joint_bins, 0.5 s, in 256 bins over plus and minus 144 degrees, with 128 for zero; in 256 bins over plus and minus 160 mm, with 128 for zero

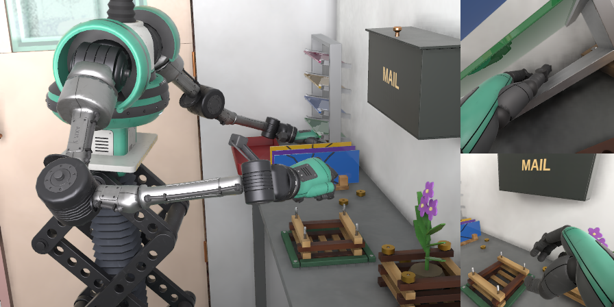R joints -5 52 14 101 117 -59 -34, 454 -297 212, 7 70 -71, 84 34 43, 32, tips 15 23 125, 24 71 126, 6 70 125, -10 40 66, -22 39 59. L joints 33 31 37 28 87 -41 -94, 557 606 -7, 53 0 -85, -84 -13 -53, 10, tips 69 -88 87, 29 -109 119, 6 -117 127, -18 -110 121, -41 -94 104. Torso joints 273. Base. Camera 402 -1432 641, -8 95 -29, 100 8 -4

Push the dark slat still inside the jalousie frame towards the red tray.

128 128 128 128 128 128 128 86 128 128 128 128 128 128 128 128 128 128 128 128 128 128 128 128 129 125 129 124 129 135 27 128 128 128 128 128 128 128 128 128 128 128 128 128 128 128 128 128 128 128
